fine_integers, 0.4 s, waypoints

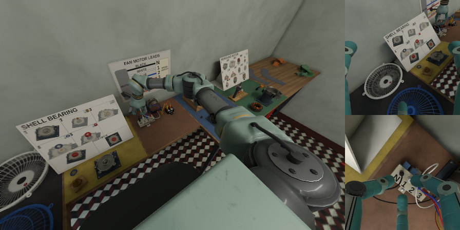R 655 -135 131, 23 13 -96, 19 -98 -9, 30, tips 0 -23 147, 20 12 147, -20 12 146. L 283 510 375, 80 -54 -25, -50 -84 21, 142, tips 0 82 147, 71 -41 147, -71 -41 147. Base. Head -33 48. Camera 91 -41 676, 57 -37 -74, -54 -84 0
65451,-13454,13128,-29926,-2760,-3621,3004,0,-2270,14663,1968,1167,14679,-2039,1165,14603,28283,51004,37548,21252,-4104,15376,14210,0,8202,14656,7109,-4105,14653,-7109,-4106,14653,0,0,0,-5722,8291

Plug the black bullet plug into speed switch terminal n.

60248,-14307,17904,-28120,-3170,-6744,3044,0,-2321,14618,1977,1204,14651,-2122,1230,14616,28295,51066,37495,21260,-4102,15383,14210,0,8202,14656,7110,-4106,14652,-7110,-4106,14652,15,61,4,-5703,8287
